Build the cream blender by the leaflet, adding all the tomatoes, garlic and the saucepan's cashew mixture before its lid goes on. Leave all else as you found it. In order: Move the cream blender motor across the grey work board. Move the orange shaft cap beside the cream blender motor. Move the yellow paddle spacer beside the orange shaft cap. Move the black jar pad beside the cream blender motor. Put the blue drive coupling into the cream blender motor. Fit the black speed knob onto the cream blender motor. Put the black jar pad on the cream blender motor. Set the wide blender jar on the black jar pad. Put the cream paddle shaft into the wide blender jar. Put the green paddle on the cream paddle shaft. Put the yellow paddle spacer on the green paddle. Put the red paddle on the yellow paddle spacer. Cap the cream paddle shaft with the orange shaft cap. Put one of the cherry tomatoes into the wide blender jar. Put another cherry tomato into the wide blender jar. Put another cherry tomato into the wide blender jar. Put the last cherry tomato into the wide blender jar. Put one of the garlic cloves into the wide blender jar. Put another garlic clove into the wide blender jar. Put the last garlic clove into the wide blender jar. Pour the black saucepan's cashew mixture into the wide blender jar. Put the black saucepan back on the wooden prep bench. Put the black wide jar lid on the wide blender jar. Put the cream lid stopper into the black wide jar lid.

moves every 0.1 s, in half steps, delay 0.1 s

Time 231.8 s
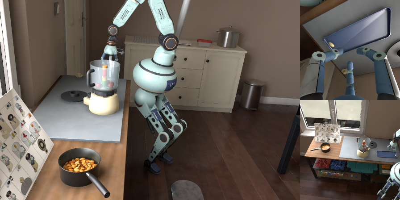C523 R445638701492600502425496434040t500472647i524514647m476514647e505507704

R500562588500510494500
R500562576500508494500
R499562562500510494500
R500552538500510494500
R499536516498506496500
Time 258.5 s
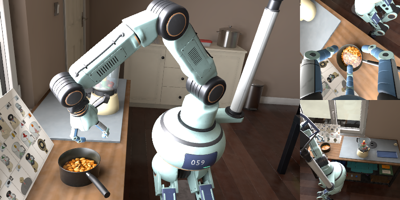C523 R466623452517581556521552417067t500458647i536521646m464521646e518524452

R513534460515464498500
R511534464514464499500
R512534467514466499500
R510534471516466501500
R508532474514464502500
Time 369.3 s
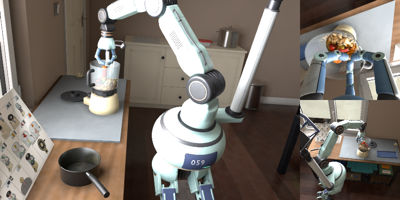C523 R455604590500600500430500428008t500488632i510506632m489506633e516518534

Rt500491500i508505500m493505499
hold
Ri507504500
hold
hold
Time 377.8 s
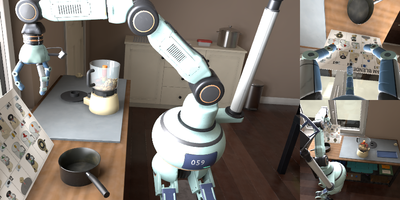C523 R414591466500600500470500405078t500453647i540524646m459523646e500527479

B504505501
B509512503
B513518505
B517523506
B521527506
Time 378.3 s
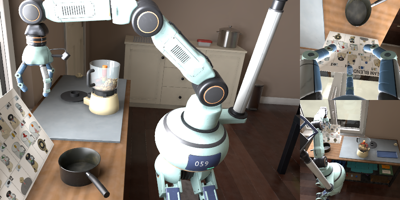C523 R419591463500600500470500405078t500453647i540524646m459523646e505527476

B524531507
B526534508
B527536509
B526536509
B526535508
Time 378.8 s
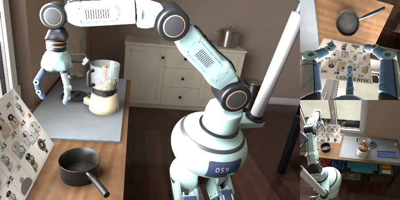C523 R440591450500600500473500404078t500453647i540524646m459523646e525527465

B525533508
B523530507
B520527507
B517523506
B514518504
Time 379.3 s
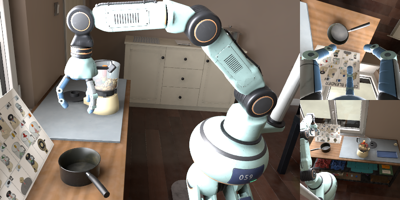C523 R461591437500600500476500403078t500453647i540524646m459523646e546526456

B509511502
B504505501
B501502501
B499503501
B498506502
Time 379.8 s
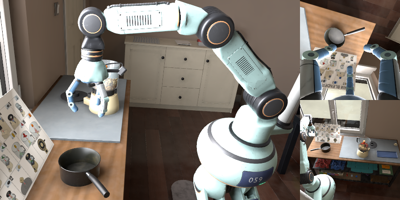C523 R468591433500600500477500403078t500453647i540524646m459523646e552526453

B497510502
B497513503
B497516504
B496519505
B495522505
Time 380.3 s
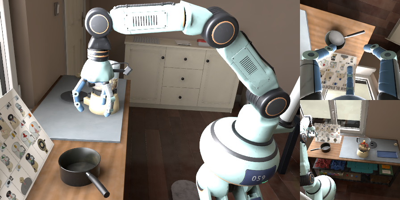C523 R473591435500600500478500403078t500453647i540524646m459523646e557527455

B494524506
B493526507
B493528507
B493530507
B492532508
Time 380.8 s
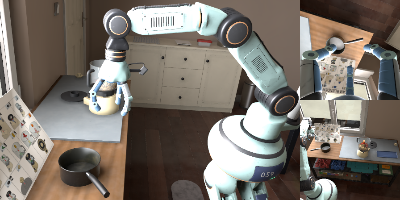C523 R486591439500600500480500402078t500453647i540524646m459523646e569527461

B491534509
B491536509
B491537509
B490538510
B490539510
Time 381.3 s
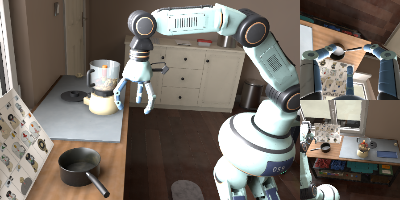C523 R503591445500600500483500401078t500453647i540524646m459523646e586527469

B490539510
B490540510
B490540510
B490540510
B490539509
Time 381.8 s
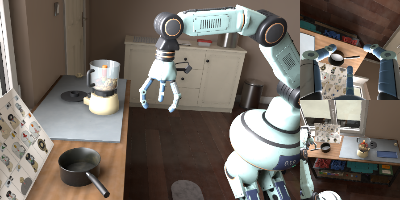C523 R521591451500600500487500401078t500453647i540524646m459523646e605527480

B491538509
B491537509
B491536510
B491534509
B492533508
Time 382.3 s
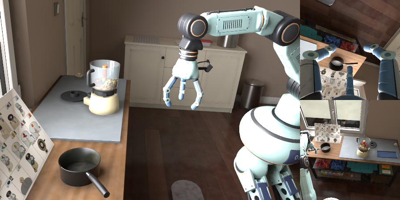C523 R540591459500600500490500400078t500453647i540524646m459523646e623527490

B492531508
B493529508
B493527507
B494525506
B495522505
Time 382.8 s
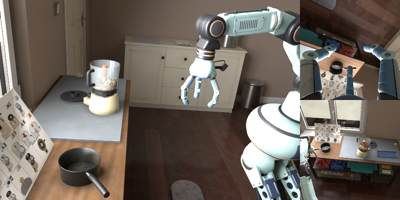C523 R556591466500600500493500400078t500453647i540524646m459523646e636526499

B495520505
B496517504
B496514503
B497511503
B498508502
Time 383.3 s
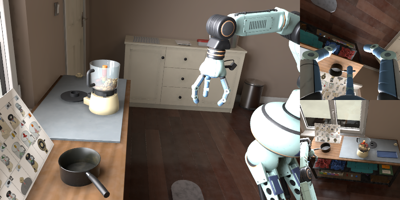C523 R565591471500600500495500400078t500453647i540524646m459523646e645526505

B499505501
hold
B497502501
B492505502
B485509504
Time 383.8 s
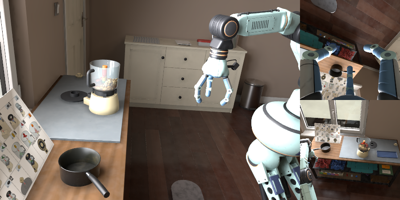C523 R567591472500600500496500400078t500453647i540524646m459523646e647526507

B479513505
B474516506
B469519508
B464523509
R500500503 B459526510
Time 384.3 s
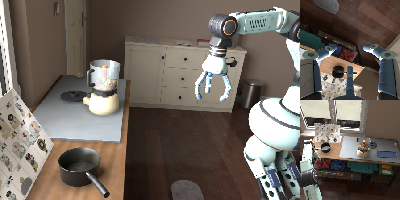C523 R569591483500600500498500400078t500453647i540524646m459523646e648527519

B455528511
B451530512
B448531513
B445533513
B442536514
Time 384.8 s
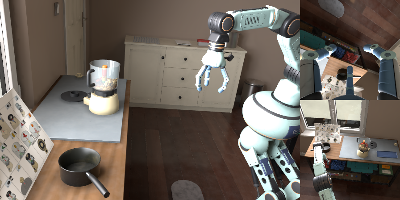C523 R573591504500600500501500400078t500453647i540524646m459523646e650526546

B441537515
B439537515
B438537515
B438538515
B438539515
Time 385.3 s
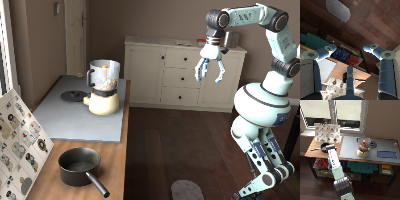C523 R577591534500600500507500400078t500453647i540524646m459523646e651526581

B439538515
B440536515
B441535515
B444535514
B448533512
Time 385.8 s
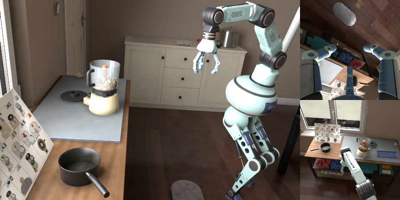C523 R578591568500600500513500401078t500453647i540524646m459523646e651526616

B450531512
B454528511
B458525510
B464522509
B468520508
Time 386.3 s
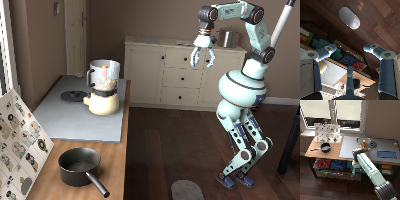C523 R578591593500600500517500402078t500453647i540524646m459523646e648526644

B473517507
B478514506
B483511504
B489507502
hold
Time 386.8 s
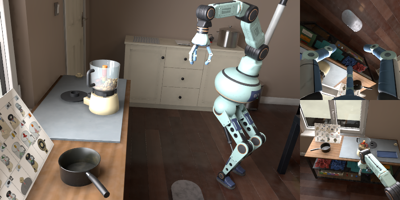C523 R578591605500600500520500402078t500453647i540524646m459523646e647526659

B496499502
B490497504
B480496506
B470494508
B462492510
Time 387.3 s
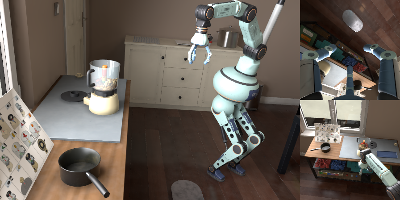C523 R577591607500600500521500402078t500453647i540524646m459523646e644526662

B455490513
B449488515
B443486516
B439485517
B435485519
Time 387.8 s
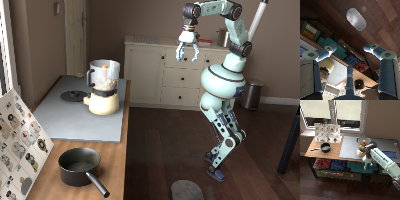C523 R559591617500600500526500403078t500453647i540524646m459523646e624526673

B432484520
B431484520
B432484519
B435484519
B438485518
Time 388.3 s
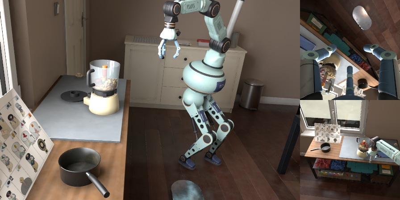C523 R534591627500600500533500405078t500453647i540524646m459523646e595526689

B441486517
B446487516
B452489514
B459491512
B467493509
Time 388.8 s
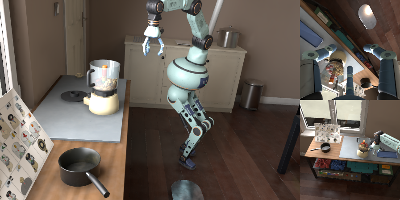C523 R514591634500600500538500408078t500453647i540524646m459523646e570526699

B476494507
B485496505
hold
B498498500
B497493499
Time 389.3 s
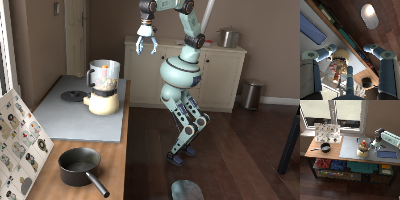C523 R505591636500600500541500409078t500453647i540524646m459523646e560526703

B494487500
B492482501
B490477501
B489473500
B487470500
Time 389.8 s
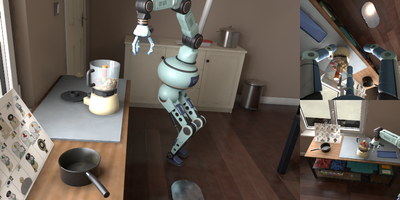C523 R499591632500600500541500409078t500453647i540524646m459523646e554526699

B486467500
B485465501
B485463501
B484463500
B485464500
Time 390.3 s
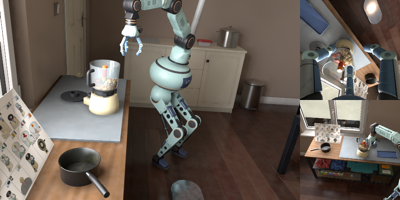C523 R484591623500600500541500409078t500453647i540524646m459523646e537526688

B486466500
B487468501
B488471501
B489475500
B491479500
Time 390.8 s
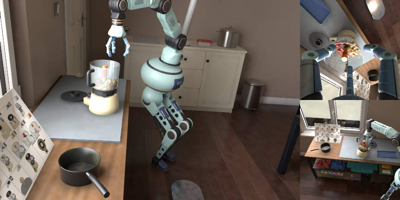C523 R467591611500600500541500409078t500453647i540524646m459523646e521526678

B493484500
B495489500
B498494500
hold
hold
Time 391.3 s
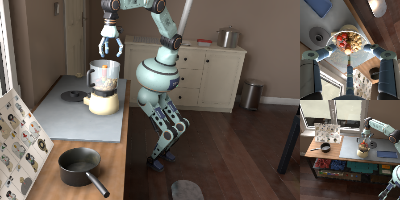C523 R458591606500600500541500409078t500453647i540524646m459523646e513527673

hold
hold
hold
hold
hold
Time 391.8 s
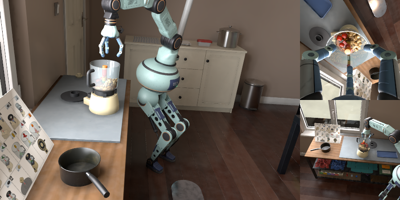C523 R458591606500600500541500409078t500453647i540524646m459523646e514526673

hold
hold
hold
hold
hold
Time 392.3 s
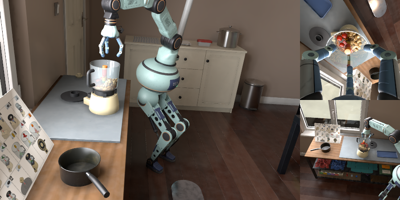C523 R458591606500600500541500409078t500453647i540524646m459523646e513526673

hold
hold
hold
hold
hold
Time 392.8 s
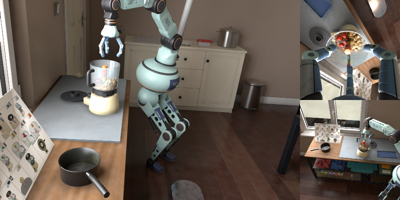C523 R458591606500600500541500409078t500453647i540524646m459523646e513526673

hold
hold
hold
hold
hold
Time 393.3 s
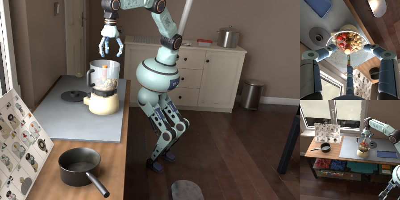C523 R458591606500600500541500409078t500453647i540524646m459523646e513526673

hold
hold
R486500509
R470502521
R449504537
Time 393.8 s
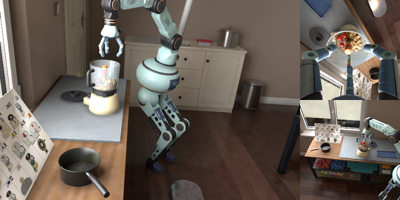C523 R457591607500600500541500409078t500453647i540524646m459523646e513527673

R432504549
R421504555
R416508558
R413514558
R412520560
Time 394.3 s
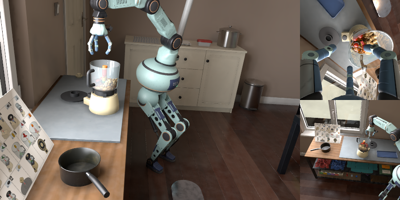C523 R439592619501600500541500409078t500453647i540524646m459523646e503529678

R416532555
R420544551
R425560542500502503500
R435572535
R446584526
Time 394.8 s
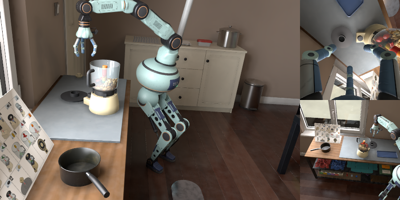C523 R417602634500600500541500409078t500453647i540524646m459523646e488539682

R454594517
R465598508
R476602502
R484604496
R487604493500502500500
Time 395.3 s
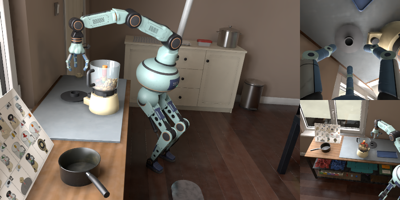C523 R406627638500600500540500409078t500453647i540524646m459523646e479553683

R488596492
R490586493
R494564495
R496540496
R497518497
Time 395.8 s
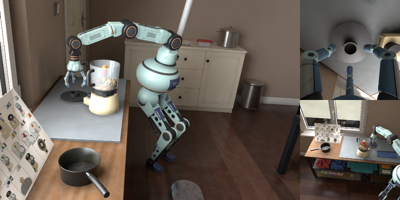C523 R403651636501600500540500408078t500453647i540524646m459523646e474569680

hold
R500500500
hold
hold
hold
